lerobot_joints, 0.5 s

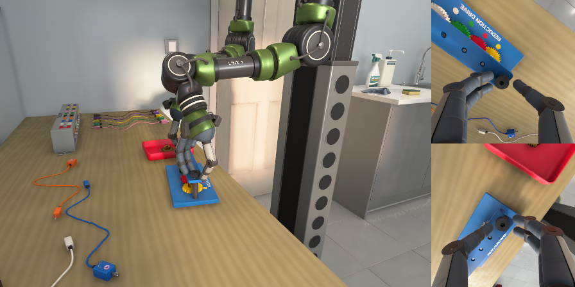R joints -40 -2 87 -7 -49 -169, 413 44 90, -4 -3 -100, -85 -52 5, 33, tips 0 -26 146, 12 24 147, -12 25 147. L joints -5 2 83 -33 -103 -63, 447 239 90, 2 -5 -100, -41 91 -5, 33, tips 0 26 145, 12 -24 147, -12 -25 147. Torso joints 835. Base. Camera 649 807 374, -38 -86 -33, -92 40 2
{"right_j1.pos": -39.8, "right_j2.pos": -1.7, "right_j3.pos": 87.2, "right_j4.pos": -6.8, "right_j5.pos": -48.8, "right_j6.pos": -168.9, "right_grip.pos": 27, "right_thumb_x.pos": 0.0, "right_thumb_y.pos": -26.1, "right_thumb_z.pos": 145.6, "right_index_x.pos": 11.5, "right_index_y.pos": 24.4, "right_index_z.pos": 146.8, "right_middle_x.pos": -11.5, "right_middle_y.pos": 24.6, "right_middle_z.pos": 146.6, "left_j1.pos": -5.3, "left_j2.pos": 2.4, "left_j3.pos": 82.6, "left_j4.pos": -32.6, "left_j5.pos": -103.0, "left_j6.pos": -62.6, "left_grip.pos": 26, "left_thumb_x.pos": 0.0, "left_thumb_y.pos": 25.7, "left_thumb_z.pos": 145.5, "left_index_x.pos": 11.5, "left_index_y.pos": -24.2, "left_index_z.pos": 146.6, "left_middle_x.pos": -11.5, "left_middle_y.pos": -24.7, "left_middle_z.pos": 146.7, "t1.pos": 835.4, "forward.pos": 0.0, "left.pos": 0.0, "turn_left.pos": 0.0}

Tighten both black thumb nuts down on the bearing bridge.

{"right_j1.pos": -39.8, "right_j2.pos": -2.0, "right_j3.pos": 90.0, "right_j4.pos": -6.6, "right_j5.pos": -51.2, "right_j6.pos": -169.3, "right_grip.pos": 26, "right_thumb_x.pos": 0.0, "right_thumb_y.pos": -25.8, "right_thumb_z.pos": 145.5, "right_index_x.pos": 11.5, "right_index_y.pos": 25.2, "right_index_z.pos": 146.7, "right_middle_x.pos": -11.5, "right_middle_y.pos": 25.5, "right_middle_z.pos": 146.6, "left_j1.pos": -5.2, "left_j2.pos": 2.1, "left_j3.pos": 85.5, "left_j4.pos": -33.0, "left_j5.pos": -105.1, "left_j6.pos": -64.1, "left_grip.pos": 27, "left_thumb_x.pos": 0.0, "left_thumb_y.pos": 26.4, "left_thumb_z.pos": 145.4, "left_index_x.pos": 11.5, "left_index_y.pos": -24.3, "left_index_z.pos": 146.5, "left_middle_x.pos": -11.5, "left_middle_y.pos": -24.8, "left_middle_z.pos": 146.6, "t1.pos": 835.4, "forward.pos": -0.1, "left.pos": -0.1, "turn_left.pos": 0.0}
